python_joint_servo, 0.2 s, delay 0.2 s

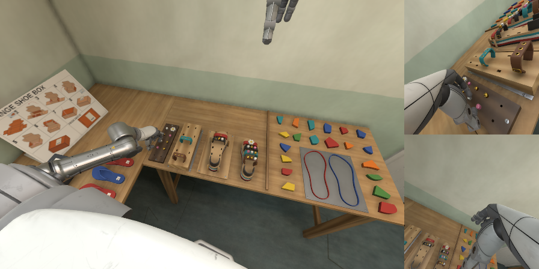R joints 111 35 -60 90 -102 102 -104, 546 70 622, 0 0 -100, 100 0 0, 104, tips 9 -10 133, 25 112 135, 7 113 135, -11 113 131. L joints -8 57 -24 106 34 -33 20, 491 456 34, 6 -1 -100, -97 24 -6, 14, tips 16 -29 122, 18 -73 124, 7 -47 80, -11 -44 71. Torso joints 883. Base. Head 24 52. Camera 124 34 763, 56 25 -79, 41 -91 0
right.servo_j([1.934, 0.608, -1.040, 1.569, -1.784, 1.772, -1.811])
right.gripper.move(0.104)
right.move_thumb(0.009, -0.010, 0.133)
right.move_index(0.025, 0.112, 0.135)
right.move_middle(0.007, 0.113, 0.135)
right.move_ring(-0.011, 0.113, 0.131)
left.servo_j([-0.143, 0.987, -0.416, 1.844, 0.586, -0.581, 0.348])
left.gripper.move(0.014)
left.move_thumb(0.016, -0.029, 0.122)
left.move_index(0.018, -0.073, 0.124)
left.move_middle(0.007, -0.047, 0.080)
left.move_ring(-0.011, -0.044, 0.071)
torso.move(0.883)
base.move(0.000, 0.000, 0.000)
head.move(0.422, 0.902)

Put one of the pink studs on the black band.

right.servo_j([1.934, 0.607, -1.040, 1.568, -1.784, 1.771, -1.812])
left.servo_j([-0.132, 0.957, -0.434, 1.796, 0.576, -0.556, 0.329])
left.gripper.move(0.010)
left.move_thumb(0.017, -0.033, 0.123)
left.move_index(0.019, -0.068, 0.124)
